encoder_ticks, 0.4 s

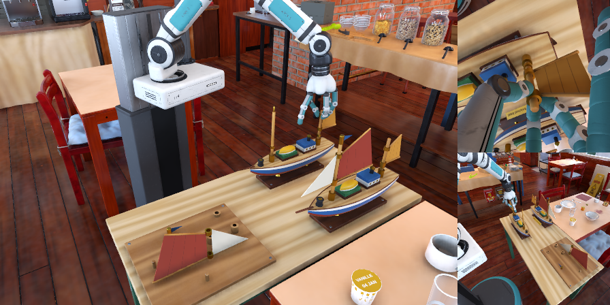R joints -26 34 94 -2 45 31, 606 267 198, 13 4 -99, 99 -5 13, 12, tips 0 -14 146, 100 -32 140, 8 11 147, -8 11 146, -89 -29 145. Torso joints 697. Base. Camera 1147 -763 713, -60 61 -51, 72 70 -2
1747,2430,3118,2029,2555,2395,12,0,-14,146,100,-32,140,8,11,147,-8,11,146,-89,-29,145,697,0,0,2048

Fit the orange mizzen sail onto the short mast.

1748,2441,3119,2029,2542,2395,0,2,4,135,101,-32,140,-1,-4,137,-1,-1,138,-90,-29,145,697,0,0,2048
